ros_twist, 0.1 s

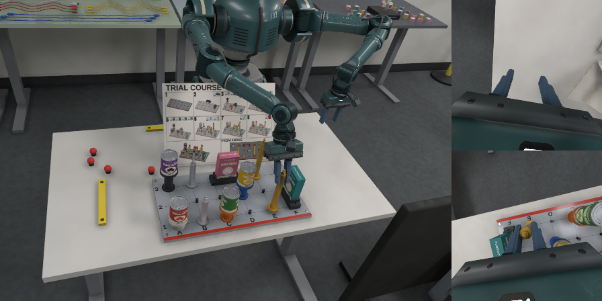R 697 -92 161, 41 0 -91, -1 -100 0, 19. L 403 254 140, -1 0 -100, 1 -100 0, 52. Base. Camera 1367 -590 934, -70 31 -65, 30 95 12

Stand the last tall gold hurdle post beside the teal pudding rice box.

right_twist: {linear: {x: 0.000, y: 0.000, z: -0.020}, angular: {x: 0.00, y: 0.00, z: 0.00}}
right_gripper: {position: 0.000}
left_twist: {linear: {x: 0.000, y: 0.000, z: 0.000}, angular: {x: 0.00, y: 0.00, z: 0.00}}
left_gripper: {position: 0.052}
cmd_vel: {linear: {x: 0.000, y: 0.000}, angular: {z: 0.00}}
